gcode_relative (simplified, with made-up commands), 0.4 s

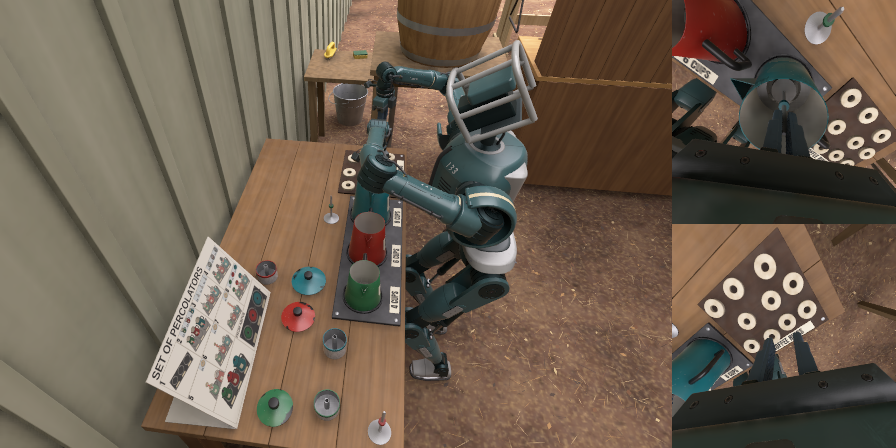R 329 -430 220, -1 0 -100, -39 -92 1, 26. L 345 -105 183, 0 0 -100, 48 -88 0, 7. Base. Camera 347 1012 1103, 8 -69 -72, -99 -12 0

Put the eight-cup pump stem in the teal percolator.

T2 G91 G1 X0.4 Y0.2 Z-24.9 A0.0 B0.0 C0.0 S0.4
